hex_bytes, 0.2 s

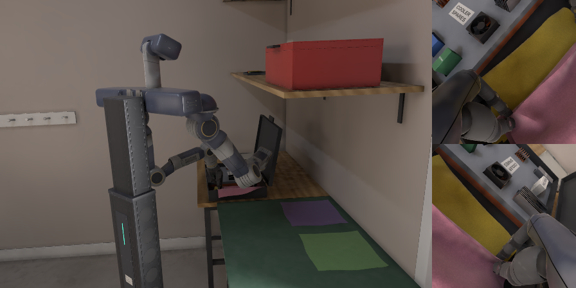R 180 679 1707, 0 100 0, -20 0 98, 0, tips 14 37 125, 17 51 125, 6 44 68, -10 41 60, -22 40 55. L -6 679 1696, 6 94 -34, -26 -31 -91, 0, tips 15 -37 125, 17 -51 126, 6 -45 64, -10 -43 57, -22 -42 52. Base. Camera 721, -1 25 97, 100 4 0

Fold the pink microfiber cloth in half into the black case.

7E88A081D800800800FFF8008008008008008008008008008008008008008008007CA76F7F37FA8047E7FFF800800800800800800800800800800800800800800800800800800
